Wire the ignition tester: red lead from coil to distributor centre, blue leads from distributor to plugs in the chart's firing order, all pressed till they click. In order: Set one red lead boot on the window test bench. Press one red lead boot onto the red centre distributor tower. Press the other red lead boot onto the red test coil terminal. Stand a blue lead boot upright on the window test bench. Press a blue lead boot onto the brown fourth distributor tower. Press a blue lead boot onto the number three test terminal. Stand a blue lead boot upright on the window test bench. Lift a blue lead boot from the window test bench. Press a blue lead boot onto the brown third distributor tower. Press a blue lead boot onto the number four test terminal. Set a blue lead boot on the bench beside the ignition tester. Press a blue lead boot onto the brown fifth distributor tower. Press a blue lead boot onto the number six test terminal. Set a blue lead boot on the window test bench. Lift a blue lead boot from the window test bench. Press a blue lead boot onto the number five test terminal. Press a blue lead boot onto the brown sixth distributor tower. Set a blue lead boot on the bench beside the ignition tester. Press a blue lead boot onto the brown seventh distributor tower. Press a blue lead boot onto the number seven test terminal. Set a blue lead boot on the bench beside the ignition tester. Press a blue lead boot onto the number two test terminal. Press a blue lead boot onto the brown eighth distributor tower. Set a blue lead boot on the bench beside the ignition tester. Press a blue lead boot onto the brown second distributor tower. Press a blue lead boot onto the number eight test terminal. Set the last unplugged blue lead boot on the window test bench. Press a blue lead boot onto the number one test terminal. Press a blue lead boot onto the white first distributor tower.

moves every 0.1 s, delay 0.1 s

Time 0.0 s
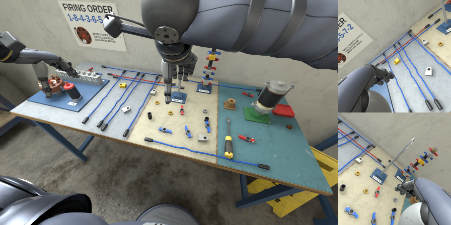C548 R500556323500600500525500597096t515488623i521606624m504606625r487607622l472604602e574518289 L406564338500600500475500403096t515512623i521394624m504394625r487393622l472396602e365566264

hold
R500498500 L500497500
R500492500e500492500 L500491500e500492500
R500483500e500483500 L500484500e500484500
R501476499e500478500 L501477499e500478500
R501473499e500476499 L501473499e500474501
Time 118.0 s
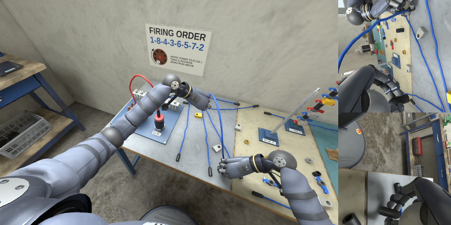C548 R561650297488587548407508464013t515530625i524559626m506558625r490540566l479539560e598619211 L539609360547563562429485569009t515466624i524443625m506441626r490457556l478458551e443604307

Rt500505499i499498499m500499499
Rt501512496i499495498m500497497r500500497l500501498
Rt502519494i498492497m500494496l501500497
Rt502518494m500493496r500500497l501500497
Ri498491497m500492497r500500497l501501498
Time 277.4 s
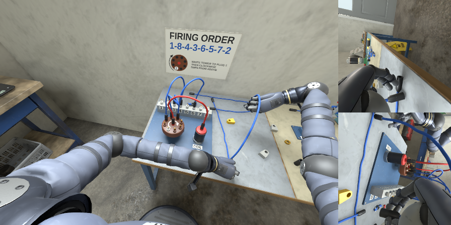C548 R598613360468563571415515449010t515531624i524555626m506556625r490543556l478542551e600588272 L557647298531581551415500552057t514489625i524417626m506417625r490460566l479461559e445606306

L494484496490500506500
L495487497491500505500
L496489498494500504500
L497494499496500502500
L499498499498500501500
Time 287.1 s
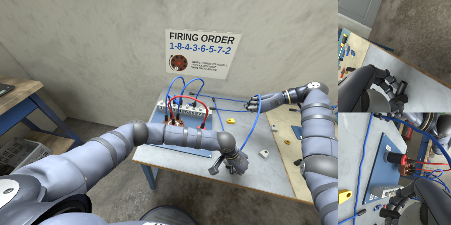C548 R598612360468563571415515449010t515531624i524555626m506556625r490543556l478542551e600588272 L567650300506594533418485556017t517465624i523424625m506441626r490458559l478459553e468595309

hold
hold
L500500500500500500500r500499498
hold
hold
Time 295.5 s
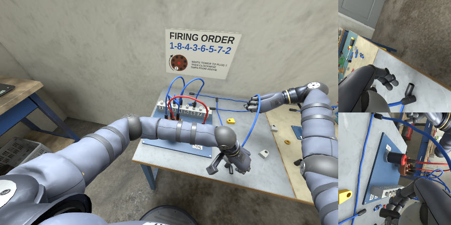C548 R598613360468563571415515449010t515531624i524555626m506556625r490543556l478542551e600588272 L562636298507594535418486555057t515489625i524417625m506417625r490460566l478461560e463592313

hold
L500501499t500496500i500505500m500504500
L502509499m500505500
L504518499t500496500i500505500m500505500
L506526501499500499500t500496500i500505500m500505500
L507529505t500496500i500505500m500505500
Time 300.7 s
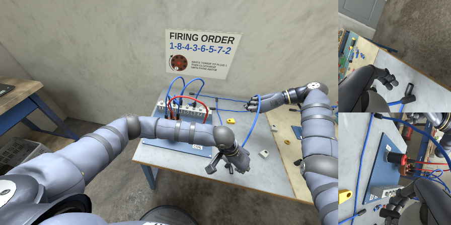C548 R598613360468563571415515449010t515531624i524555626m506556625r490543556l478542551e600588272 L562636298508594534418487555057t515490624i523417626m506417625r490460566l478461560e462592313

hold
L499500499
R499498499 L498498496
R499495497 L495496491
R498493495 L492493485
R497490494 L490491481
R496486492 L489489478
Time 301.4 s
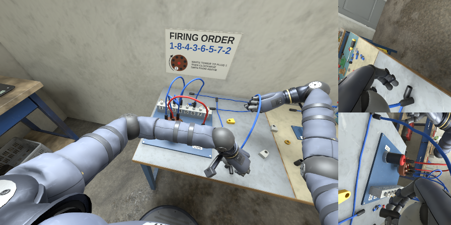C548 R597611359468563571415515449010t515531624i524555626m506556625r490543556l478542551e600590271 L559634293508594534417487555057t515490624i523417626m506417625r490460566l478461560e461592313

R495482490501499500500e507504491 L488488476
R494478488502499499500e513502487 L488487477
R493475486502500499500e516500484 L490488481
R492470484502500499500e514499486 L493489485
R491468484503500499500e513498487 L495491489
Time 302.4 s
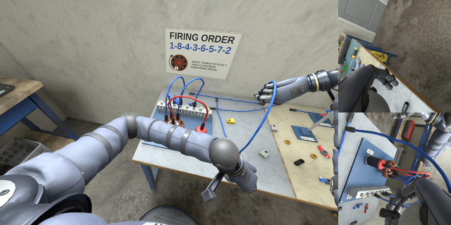C548 R590580346471558576416523450010t515531624i524555626m506556625r490543556l478542551e613585260 L554623278508594534418487555057t515490624i523417626m506417625r490460566l478461560e464590314

R507474496501502500500e507487500 L514492499500501498500
R512481496500504501500e506491498 L513493499501501497500
R516486496500505501500 L511494500501501496500
R521493494501506501500 L509495500501501495500
R524497493501507501500 L508495499501501494500
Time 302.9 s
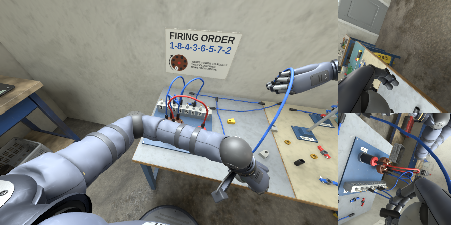C548 R596569343475557578413523456010t515531624i524555626m506556625r490543556l478542551e617580258 L561619278513593535418490556057t515490624i523417626m506417625r490460566l478461560e468589313

R525500492500508501500 L507496499501502494500
R525501493500508501500 L506497500501502494500
R523502494501508501500 L505498501502501494500
R521504494501507501500 L505499500501501495500
R517507495500505501500 L504500500501501496500
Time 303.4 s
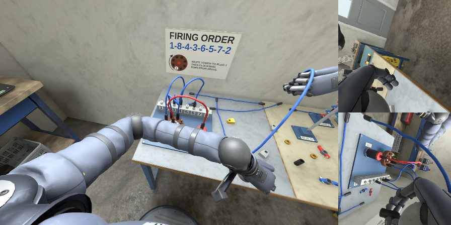C548 R609569340486556582407522469010t515531624i524555626m506556625r490543556l478542551e621581250 L565617278524590536419498558057t515490624i523417626m506417625r490460566l478461560e467591312

R512510496500504500500 L503502501501501497500
R507515498 L502503501
R504519499500501500500 L502504502500500499500
R502523500 L503504503
R500527500 L503505504
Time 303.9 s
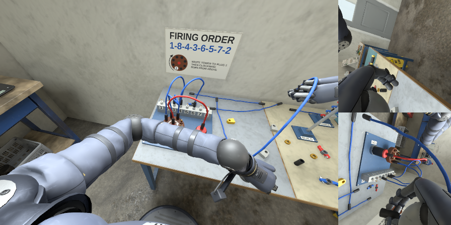C548 R615577338490555583406521474010t515531624i524555626m506556625r490543556l478542551e621585245 L567619279527589537419500559057t515490624i523417626m506417625r490460566l478461560e466592312

R499530500 L503505504
R500531500 L504504505
R502530502 L505504507
R504528505499500501500 L505506508
R506526509 L506509509
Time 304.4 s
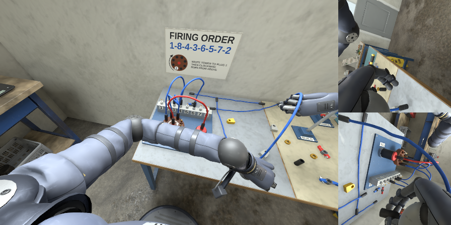C548 R616594339489556582406520474010t515531624i524555626m506556625r490543556l478542551e619592242 L569622282527589537419500559057t515490624i523417626m506417625r490460566l478461560e467592312

R508524513498500501500 L507510510
R511521517497500501500 L508512512
R514518519497500502500 L509514513
R515517521497501502500 L510515514
R516517522497501502500 L510514513e504493502
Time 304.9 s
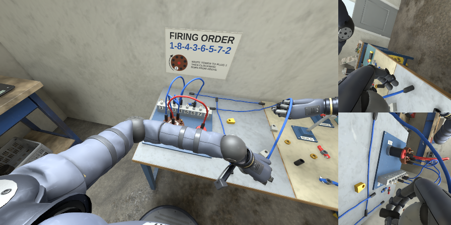C548 R621605347487558580405517473010t515531625i524555626m506556625r490543556l478542551e616589252 L574628288527589537419500559057t515490624i523417626m506417625r490460566l478461560e468593311

R514515519 L508513511e505487506
R511512515498500501500 L507510510e504491504
R508509511 L505508507
R506505508 L503505505
R503503504499501500500
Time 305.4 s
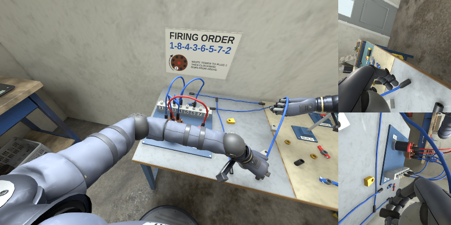C548 R627612355486561578405513472010t515531625i524555626m506556625r490543556l478542551e612580264 L578634293527589537419500559057t515490624i523417626m506417625r490460566l478461560e470590312

hold
hold
hold
L500500500e500503498
Le499515491
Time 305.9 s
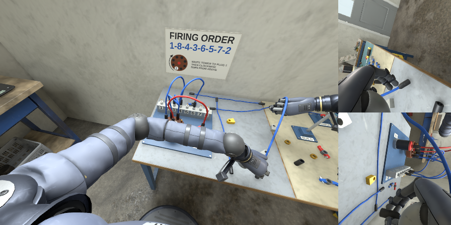C548 R628613356486561578405513473010t515531625i524555626m506556625r490543556l478542551e612579265 L578634293527589537419500559057t515490624i523417626m506417625r490460566l478461560e470590312

Le499526483
Le499530479
Le501529476
Le503528474
Le504525474
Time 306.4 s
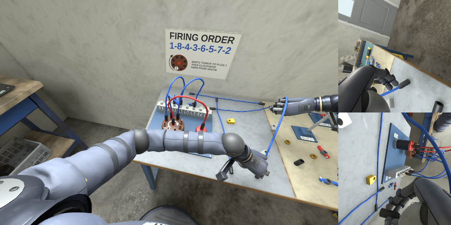C548 R628613356487561578405513473010t515531625i524555626m506556625r490543556l478542551e612579265 L578634293527589536419501559057t515490624i523417626m506417625r490460566l478461560e470605300

Le503516482
hold
hold
hold
B500500496
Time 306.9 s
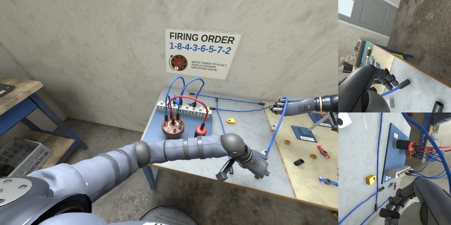C548 R628613356487561578405513473010t515531625i524555626m506556625r490543556l478542551e612579265 L578634293527589537419500559057t515490624i523417626m506417625r490460566l478461560e470609296

B500500483
B500500465
R502500498 L501500498 B500500455
R503500497 L502500498 B500500459
B500500474
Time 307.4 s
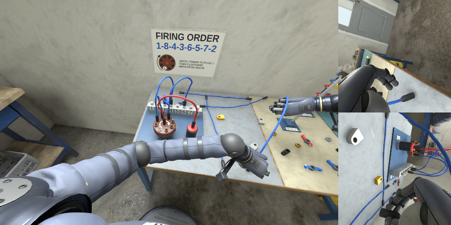C548 R628613356487561578405513473010t515531625i524555626m506556625r490543556l478542551e612579265 L578634293527589537419500559057t515490624i523417626m506417625r490460566l478461560e470609296

R497499501
R495499503 L497500502
hold
hold
hold
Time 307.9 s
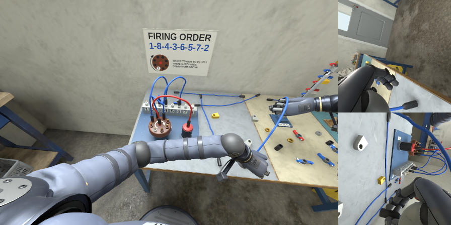C548 R628613356487561578405513473010t515531625i524555626m506556625r490543556l478542551e612580265 L578634293527589537419501559057t515490624i523417626m506417625r490460566l478461560e471609296

hold
L499499500
hold
hold
L500500500
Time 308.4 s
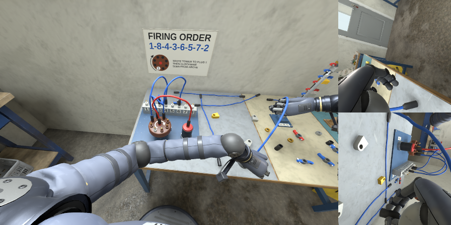C548 R628613356487561578405513473010t515531625i524555626m506556625r490543556l478542551e612580265 L578634293527589537419501559057t515490624i523417626m506417625r490460566l478461560e470609296

L502503501499501502500t500495500i500505500m500505500e503495504
L505510503498503505500e508487510
L509518506497504508500i500505500m500505500e515479513
L513524510495505510500t500496500i500505500m500505500e523473513
L515525512495505509500t500496500i500505500m500505500e526473509
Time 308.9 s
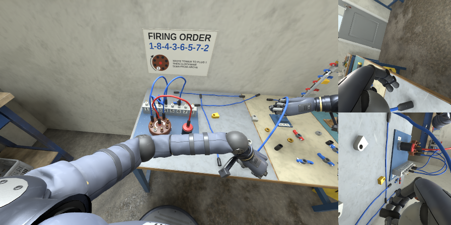C548 R628613356487561578405513473010t515531625i524555626m506556625r490543556l478542551e612580265 L581641296519593531423495564046t515485624i523423626m506423625r490460566l478461560e477601300

L514524514497504506500t500496500i500505500m500505500e524478503
L511519512499502503500t500496500i500506500m500505500e519485499
L507513509t500496500i500506500m500505500e512491499
L503507506500500500500t500496500i500506500m500505500
L501502503t500495500i500506500m500505500
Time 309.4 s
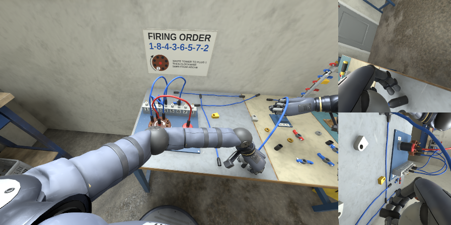C548 R628613356487561578405513473010t515531625i524555626m506556625r490543556l478542551e612580265 L586651302514595528426492567031t515478625i523433626m506431625r490460566l478461560e485594301

Lt500495500i500506500m500505500
Lt500495500i500506500m500505500
Lt500495500i500506500m500505500
Lt500495500i500506500m500505500
Lt500495500i500506500m500505500
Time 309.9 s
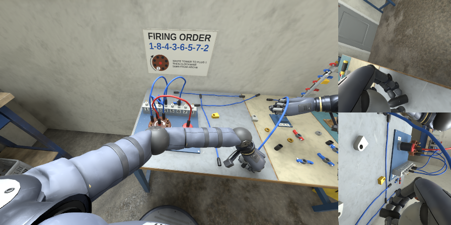C548 R628613356487561578405513473010t515531625i524555626m506556625r490543556l478542551e612580265 L586651301514595528426492567015t515471625i524442626m506439625r490460566l478461560e485594301

Lt500495500i500506500m500505500
Lt500499500i500502500m500505500
Li500501499m500503500
Lt500491498i499506498m500504498r500500499l501500499
Lt501484496i498509497m500506497r500500497l501500497
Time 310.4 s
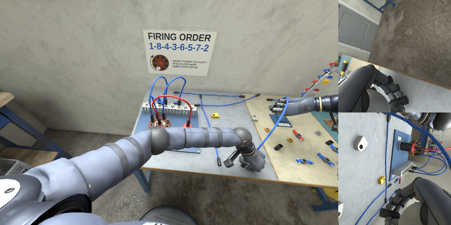C548 R628613356487561578405513473010t515531625i524555626m506556625r490543556l478542551e612580265 L586651301514595528426492567011t515470625i524444626m506443626r490460566l478461560e485594301

hold
Lr500500497
Lt501485495i499508497m499506497r500500497l501499497
hold
Lr500500497
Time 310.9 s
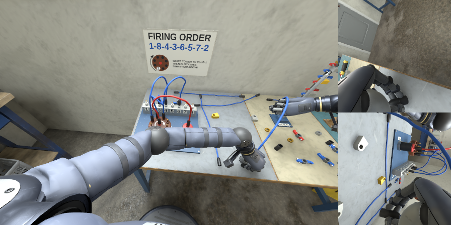C548 R628613356487561578405513473010t515531625i524555626m506556625r490543556l478542551e612580265 L586651301514595528426492567009t515469625i525446626m506443626r490460561l479460555e485594301

Lr500500497l500500498
hold
Lt501487497i498506498m500505498l500500499
Lt501494498i499499499m500499499r500500502l500500502
Lt500502500i500490500m500492500r500500504l500501503
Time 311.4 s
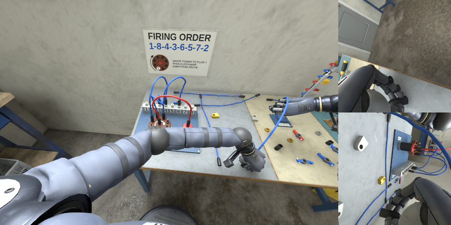C548 R628613356487561578405513473010t515531625i524555626m506556625r490543556l478542551e612580265 L586651301514595528426492566010t515469625i524445626m507442626r490460559l479460553e485594301

Lt500505500i500487500m500490500r500501504
Lt500506500i500489500m500491500r500500502
L500500500i499494500m500496500r500500502l500500502
Li499499500r500500502
Lm500501500
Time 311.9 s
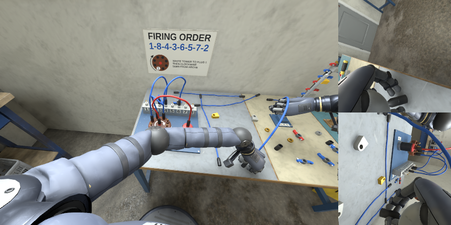C548 R628613356487561578405513473010t515531625i524555626m506556625r490543556l478542551e612580265 L586651301514595528426492567027t515474624i524432626m506432625r490461564l478461557e485594301

L500500500r500500502l501500502
L500500501501500498500r500499501e498498504
L501501502502500497500r500499501e496497505
L501501503503500495500e494498506
L501501502503500495500
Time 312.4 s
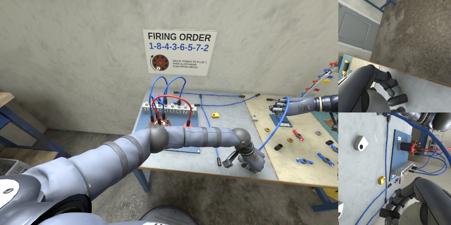C548 R628613356486561578405513473010t515531625i524555626m506556625r490543556l478542551e612580265 L587651302518594530425493566026t515474624i524433626m506433625r491460566l479461559e484593302

hold
hold
hold
Lt500495500i500506500m500505500
hold
Lt500495500i500506500m500505500
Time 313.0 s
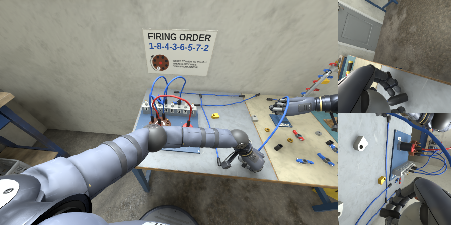C548 R628613356487561578405513473010t515531625i524555626m506556625r490543556l478542551e612580265 L587651303520593532425494566021t515472624i524435626m506435626r491460566l479461559e483593303

Lt500496500i500506500m500506500
Lt500496500i500506500m500505500
Lt500498500i500502500m500506500
Lt500501500i500500499m500506500
Lt501495499i499505499m500503499
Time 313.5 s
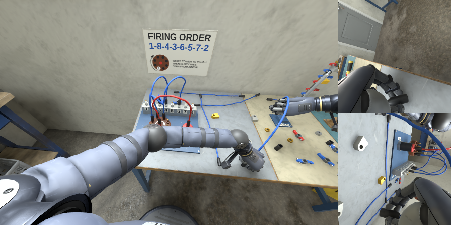C548 R628613356487561578405513473010t515531625i524555626m506556625r490543556l478542551e612580265 L587651303520593532425494566013t515470625i524441626m507443626r491460566l479461559e483593303

Lt501487497i499509498m499505497r499500498l500499499
Lt502482495i498511497m499506496r500500497l500500497
Lt502482494i498511496
Lt502482494m500507497r500500497l501500497
Lt502482494r500500497
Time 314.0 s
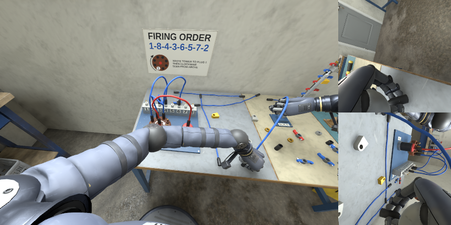C548 R628613356487561578405513473010t515531625i524555626m506556625r490543556l478542551e612580265 L587651303520593532425494566010t515468625i524443626m506444625r490460563l479461557e483593303

Lt502481494l501499498
Li498511496r500500497l500500498
Ll500500498
Lm499507496r500499497l500500498
Lt502480493l500499498
hold
